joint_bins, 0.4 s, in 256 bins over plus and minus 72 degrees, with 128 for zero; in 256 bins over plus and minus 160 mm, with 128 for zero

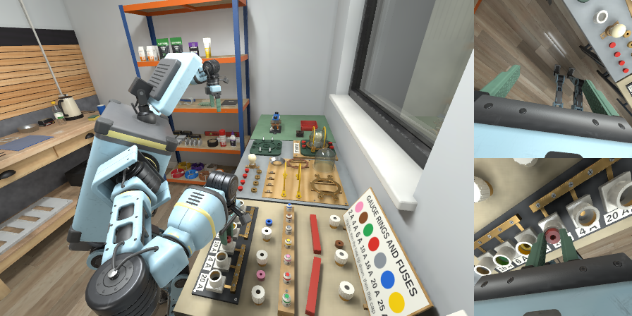R joints 141 100 -107 142 -87 96 -85, 287 -395 913, -1 2 -100, -79 -61 0, 24. L joints 160 47 -102 93 -61 106 -133, 479 282 1157, 0 0 -100, 0 -100 0, 110. Torso joints 378. Base. Camera 164 -874 1461, 30 83 -47, 93 -37 -6

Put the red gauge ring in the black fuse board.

128 128 128 129 127 128 129 0 128 128 128 128 128 128 128 255 128 128 128 128
